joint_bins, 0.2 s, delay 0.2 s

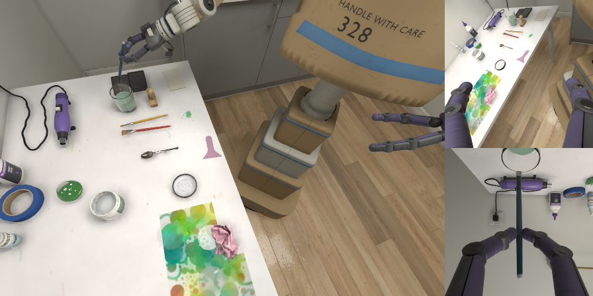R joints -53 33 34 126 12 -45 -36, 255 -657 242, 61 -66 -44, 74 68 0, 3, tips 0 -10 146, 0 10 146. L joints 67 50 -50 141 -62 4 159, 276 67 377, 6 -80 -60, -92 19 -34, 126, tips 0 75 146, 0 -74 147. Torso joints 588. Camera 643 -161 718, -44 -13 -89, -43 90 9

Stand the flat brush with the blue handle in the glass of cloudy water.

143 121 110 105 140 146 114 0 128 128 128 128 128 128 128 128 128 128 128 128 128 255 128 128 128 128 128 128 128
